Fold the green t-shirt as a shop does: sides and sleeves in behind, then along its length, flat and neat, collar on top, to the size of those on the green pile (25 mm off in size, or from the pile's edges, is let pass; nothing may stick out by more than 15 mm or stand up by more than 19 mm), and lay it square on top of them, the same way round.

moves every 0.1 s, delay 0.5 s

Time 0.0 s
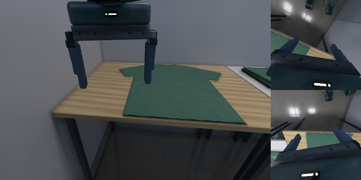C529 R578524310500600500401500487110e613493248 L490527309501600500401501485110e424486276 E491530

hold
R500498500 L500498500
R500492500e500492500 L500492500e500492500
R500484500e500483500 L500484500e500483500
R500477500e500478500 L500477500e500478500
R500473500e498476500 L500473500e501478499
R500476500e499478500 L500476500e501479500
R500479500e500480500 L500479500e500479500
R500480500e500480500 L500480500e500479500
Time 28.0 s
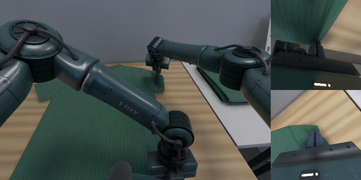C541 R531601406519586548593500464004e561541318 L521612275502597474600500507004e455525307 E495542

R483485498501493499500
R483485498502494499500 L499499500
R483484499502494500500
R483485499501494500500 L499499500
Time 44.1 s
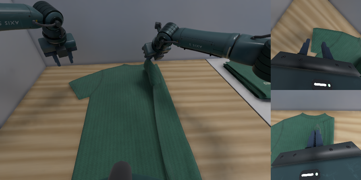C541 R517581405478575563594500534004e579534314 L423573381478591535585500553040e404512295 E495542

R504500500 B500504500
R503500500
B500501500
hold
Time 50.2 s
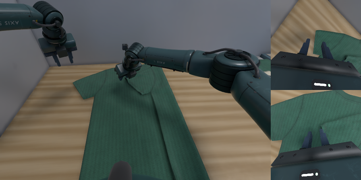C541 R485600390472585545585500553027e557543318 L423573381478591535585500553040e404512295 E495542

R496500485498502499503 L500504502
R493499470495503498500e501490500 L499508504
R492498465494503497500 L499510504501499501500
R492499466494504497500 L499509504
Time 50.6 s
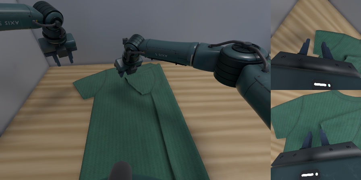C541 R486594388475587543586500550027e558539318 L423573381478591535585500553040e403512295 E495542

R492500465493504497500 L499509505501499500500
R492499465493504497500 L499509505501499500497
R492498466494504498500 L499509505
R492498466494504498503 L499509504
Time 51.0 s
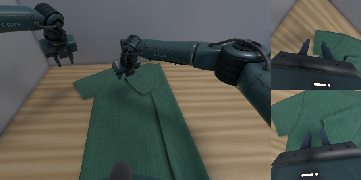C542 R484595382477589541588500548030e558537318 L423575382478591535585500553040e404513295 E495542

R492499465493503497500 L499509504501499500500
R491499465493503497500 L499509505
R491499465493504497500 L499509505501499501500
R492498465494504497500 L499510505
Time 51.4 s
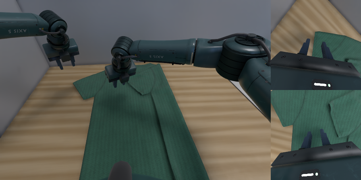C541 R480594364484593532591501542030e557534318 L423580384476590536584500555037e406516297 E495542

R492498465494504497500e489495499 L499509505
R492499465493504497503e489493498 L499509504501499500500
R492500465493503498500e487497499 L499509504
R492499466494503498500 L499509505501499501500
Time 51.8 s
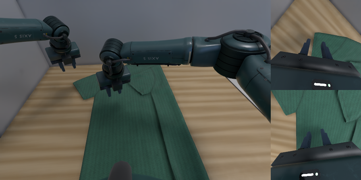C541 R477594351489596524592501538033e555532318 L422584386476590536583500556037e406518298 E495542

R493502467494504498500 L500508505
R495507468494504498500 L499510504
R496508468494503499500 L499509504
R496508468494503499500 L499508504501499500500
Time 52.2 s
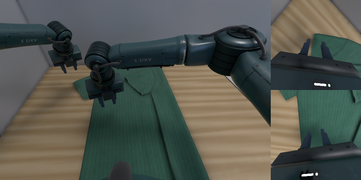C541 R473592334495599514595500532036e549529317 L422587388475589537582500557037e408521300 E495542

R496507468493503499500 L499508503501499501500
R496507468494503499500 L499508503
R496508468494503499500 L499508504501500501500
R496508468494504499500 L499508504
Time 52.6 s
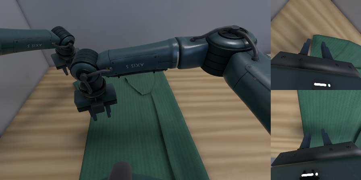C541 R470594321498600507596500527036e545531317 L421592390474589537582500558037e410523301 E495542

R496507469494504499500 L499509504501499500500
R496507469494503499500 L499509504
R496508468494503499500 L499509504501499501500
R496508468494503499500 L499508504
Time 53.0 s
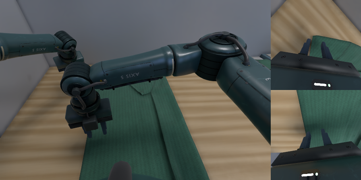C541 R469597307500600498597501522036e542533317 L421595391473588538581500558037e412526302 E495542

R496508468494503499500 L499508504
R496508468494503499500 L499508504501500500500
R496507469494504499500 L500509504
R496507470494503499500 L499508504501499501500
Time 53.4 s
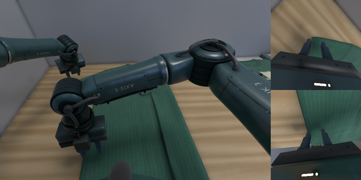C541 R467600293501599489599501517036e538537316 L421599393472588539581500559037e413529304 E495542

R498504482496502499500
R499501494
hold
L500500500
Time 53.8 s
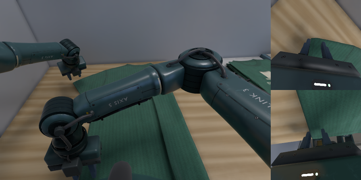C541 R465604279502598480599501512036e533541315 L420603395471587539580500560037e415532305 E495542

R500501501 L500501500
R500504500 L500504500
R500507499 L500507500
R500508499 L500509499
